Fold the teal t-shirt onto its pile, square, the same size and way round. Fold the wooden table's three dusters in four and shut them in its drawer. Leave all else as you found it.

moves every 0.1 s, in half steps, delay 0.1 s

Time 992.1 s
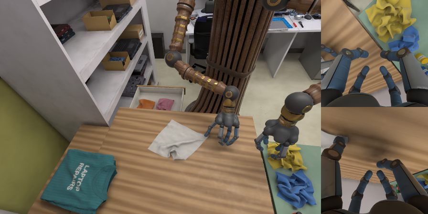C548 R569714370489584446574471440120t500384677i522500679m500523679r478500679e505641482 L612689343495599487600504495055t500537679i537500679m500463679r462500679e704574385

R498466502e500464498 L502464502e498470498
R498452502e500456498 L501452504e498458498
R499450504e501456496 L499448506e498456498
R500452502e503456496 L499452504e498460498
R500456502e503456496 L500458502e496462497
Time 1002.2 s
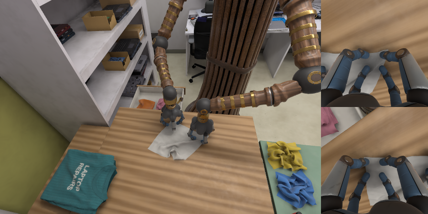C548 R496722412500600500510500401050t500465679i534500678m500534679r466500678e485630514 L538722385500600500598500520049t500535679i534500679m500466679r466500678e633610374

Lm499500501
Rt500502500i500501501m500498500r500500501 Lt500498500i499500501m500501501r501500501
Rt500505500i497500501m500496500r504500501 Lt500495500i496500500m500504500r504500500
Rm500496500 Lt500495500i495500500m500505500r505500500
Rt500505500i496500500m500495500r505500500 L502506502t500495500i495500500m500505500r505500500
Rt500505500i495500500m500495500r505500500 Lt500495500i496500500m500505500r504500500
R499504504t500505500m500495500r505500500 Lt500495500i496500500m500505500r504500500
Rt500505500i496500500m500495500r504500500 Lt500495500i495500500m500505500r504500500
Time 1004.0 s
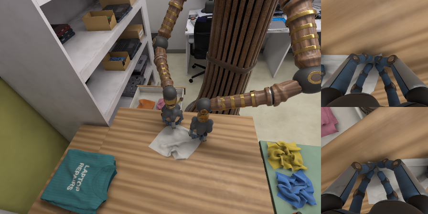C548 R496721412500600500510500401020t500487680i524502679m500526679r485500679e485630514 L538721385500600500598500520019t500513679i520498680m501474679r484500679e633610374

R500506502t500511493i484499492m500485493r515499491 Lt500494496i491501496m499508496r507501496
Rt500522485i470499482m500471483r530499479 Lt500483489i475500486m499524487r523502485
Rt500529479i462500473m500462474r540498468 Lt500474481i463500475m500536477r536502473
Rt500526481i468500476m500471479r538495470 Lt500472480i463501473m499534477r540503470
R499502504i469500478m500474482r537495471 Lt500473480m499529479
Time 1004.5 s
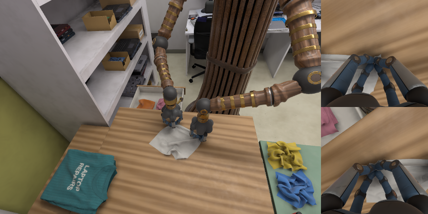C548 R496722412500600500510500401002t500493677i516500675m500514673r489505677e485630514 L538722385500600500598500520003t500508678i514499676m501485674r486496678e633610374

R499504504
Ri469500477m500474481
hold
R499506504
L502506502
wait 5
L502504502
hold
hold
R499504504 L502506502
hold
R499506504
hold
hold
L502504502
hold
L502506502
hold
hold
R500496502 L502496500
R500486500 L500486500
R498474498 L498476498
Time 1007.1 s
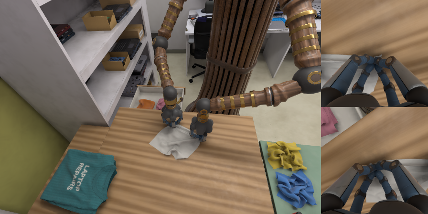C548 R496722412500600500511500401001t500493677i516500675m500513673r489505677e485630514 L538721385500600500598500520002t500508678i513499676m501486674r486496678e633610374

R498468498 L498468498
R500466498 L498466500
R500466498 L498466500
R498468498 L498468500500498500500
R501470496 L496470497
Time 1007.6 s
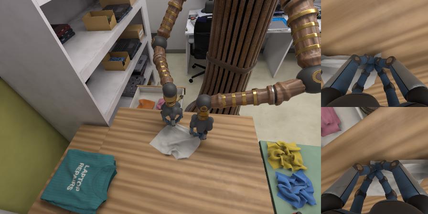C548 R496714411500600500510500401001t500493677i516501675m500513673r489505677e484629514 L537714384500600500598500520002t500508678i513499676m501486674r486496678e634607372

R500472498 L496472499
R500478498 L498476500
R500486500
hold
R500498502502502500500 L499498504
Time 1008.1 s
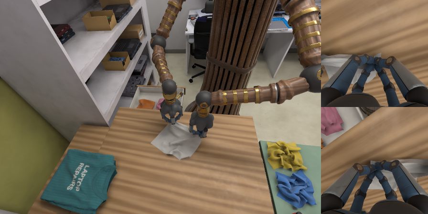C548 R496707409500600500510500401000t500493677i516501675m500513673r489505677e482628513 L537707383500600500598500521002t500508678i513499676m501486674r486496678e635605370

hold
hold
R501500504
hold
hold
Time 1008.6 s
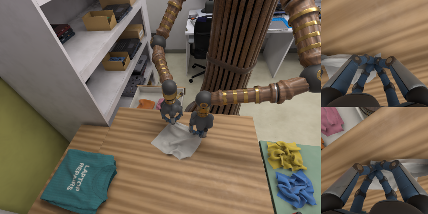C548 R496707409500600501510501400000t500493677i516501675m500513673r489505677e482627512 L536707383500600500598500521002t500508678i513499676m501486674r486496678e635605370

R499500504
hold
hold
hold
R503486496498498500500 L503486496498498500500
R504472488496496499500e488486486 L506472491e504484488
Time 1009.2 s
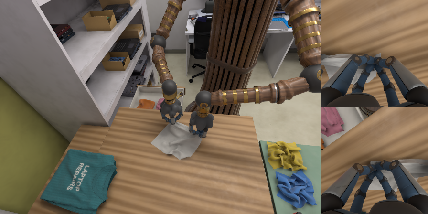C548 R496707410500600501510501400000t500493677i516501675m500513673r489505677e483627512 L536707383500600500598500521002t500508678i513499676m501486674r486497678e635605370

R505464483496494501500 L508464489498498502500e508478487
R505462481498494502500 L508462487496496501500
R507460481498496502500 L510460485496496501500
R509458479496494501500 L510458485498496502500
R509454479496494501500 L512454486498496502500
